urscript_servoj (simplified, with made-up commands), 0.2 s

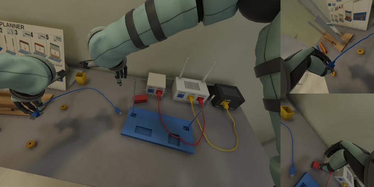R joints 144 39 -122 99 114 -80 127, 573 -79 942, -4 -10 -99, 91 -41 0, 32, tips 13 17 105, 17 61 106, 3 62 106. L joints 132 57 -118 111 122 -106 170, 522 221 896, -6 3 -100, -42 -91 0, 12, tips 13 -27 104, 18 -52 105, 3 -51 105. Torso joints 143. Base. Camera 217 -25 1250, 63 -25 -73, -29 -96 8
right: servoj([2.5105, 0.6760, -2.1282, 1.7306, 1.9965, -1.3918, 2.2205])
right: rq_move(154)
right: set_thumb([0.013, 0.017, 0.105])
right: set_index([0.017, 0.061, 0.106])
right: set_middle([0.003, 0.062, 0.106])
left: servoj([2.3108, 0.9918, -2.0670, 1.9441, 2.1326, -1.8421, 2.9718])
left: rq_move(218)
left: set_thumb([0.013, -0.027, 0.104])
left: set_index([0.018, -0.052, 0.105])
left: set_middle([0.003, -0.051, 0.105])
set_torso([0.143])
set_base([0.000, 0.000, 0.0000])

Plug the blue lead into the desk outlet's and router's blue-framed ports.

right: servoj([2.5117, 0.5322, -2.1722, 1.7313, 2.0954, -1.4285, 2.4395])
left: servoj([2.2794, 1.1094, -2.1009, 2.0132, 2.0334, -1.8207, 2.9386])
left: rq_move(255)
left: set_thumb([0.015, -0.043, 0.099])
left: set_index([0.017, -0.042, 0.102])
left: set_middle([0.003, -0.046, 0.102])
set_base([0.000, 0.000, 0.0005])
